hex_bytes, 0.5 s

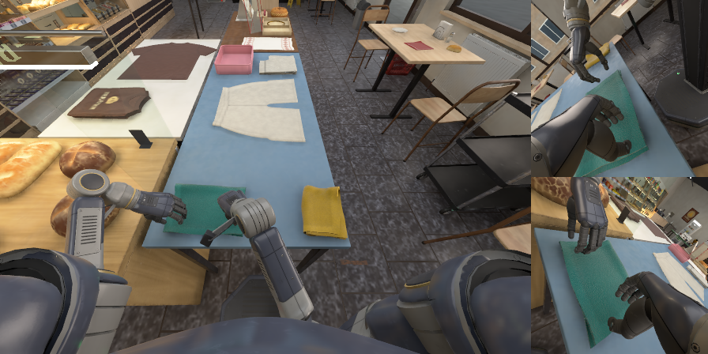R -115 547 237, -7 100 3, -58 -7 81, 39, tips 15 20 124, 21 74 125, 4 74 125, -12 75 122, -27 77 110. L -314 568 226, 0 100 0, -100 0 -8, 39, tips 15 -20 124, 21 -74 125, 4 -75 125, -12 -75 122, -28 -77 110. Base. Head 0 54. Camera 614, 0 81 58, 100 0 0

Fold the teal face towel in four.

78E91891954698091896E800800800800800800800800800800800800800800800800800800800800800962800800800800800800800800800800800800800800800800800800800800
